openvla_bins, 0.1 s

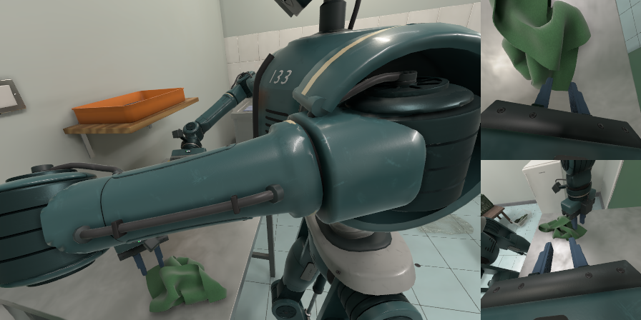R -163 74 672, 1 82 -57, -100 7 7, 32. L -227 272 577, 10 90 42, -86 29 -42, 32. Base. Camera 1330, -10 -90 -42

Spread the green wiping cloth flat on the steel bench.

128 128 128 128 128 128 74 129 133 131 129 128 128 73 128 128 128
